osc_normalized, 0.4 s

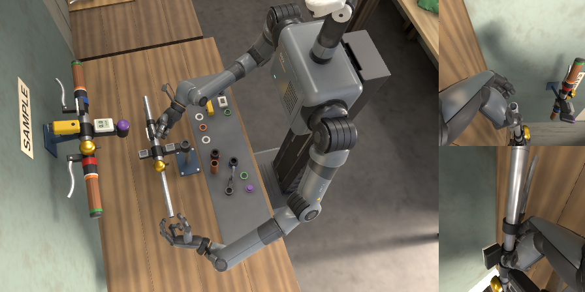R 583 -64 1016, 52 85 13, 46 -15 -87, 26, tips 16 24 124, 25 68 126, 6 66 125, -13 40 66. L 585 272 1019, 20 -86 46, -95 -5 31, 45, tips 17 -16 123, 26 -77 125, 6 -77 124, -13 -40 66. Base. Camera 520 540 2210, -13 -39 -91, -97 25 3

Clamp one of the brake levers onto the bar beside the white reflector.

[0.001, -0.086, -0.002, 0.000, 0.000, 0.000, 0.82, 0.006, 0.014, -0.006, 0.000, -0.019, -0.006, 0.000, 0.000, 0.000, 0.000, 0.000, 0.000, -0.002, 0.007, 0.000, 0.000, 0.000, 0.000, 0.06, 0.000, 0.000, 0.000, 0.000, 0.000, 0.000, 0.000, 0.000, 0.000, 0.000, 0.000, 0.000, 0.000, 0.000, -0.001]
